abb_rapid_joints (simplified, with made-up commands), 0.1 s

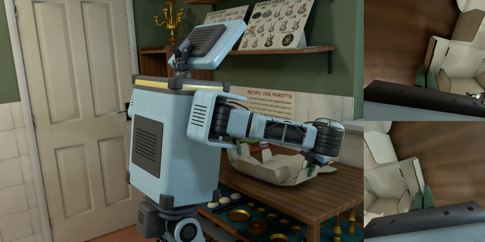R joints 82 47 -86 89 93 -69 37, 492 -222 77, -1 32 -95, 4 -95 -32, 2. L joints 78 48 -81 95 87 -70 47, 474 209 75, 2 -31 -95, 4 -95 32, 2. Torso joints 509. Base. Camera -680 -1137 650, 50 84 -21, 85 -53 -7
T_ROB_R: MoveAbsJ [82.0,46.7,-85.7,89.1,93.0,-69.1,36.8], v10, fine, tool0;
T_ROB_R: g_MoveTo 2.0;
T_ROB_L: MoveAbsJ [77.9,47.8,-81.4,95.3,87.1,-69.8,46.6], v10, fine, tool0;
T_ROB_L: g_MoveTo 2.0;
Set_torso [508.7];
Set_base [0.0,0.0,0.0];

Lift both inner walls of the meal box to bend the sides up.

T_ROB_R: MoveAbsJ [85.8,44.4,-88.4,90.9,90.6,-72.1,42.6], v200, fine, tool0;
T_ROB_R: g_MoveTo 0.2;
T_ROB_L: MoveAbsJ [81.2,45.0,-83.2,96.3,84.7,-73.9,51.8], v150, fine, tool0;
T_ROB_L: g_MoveTo 0.4;
Set_base [0.1,0.0,0.0];
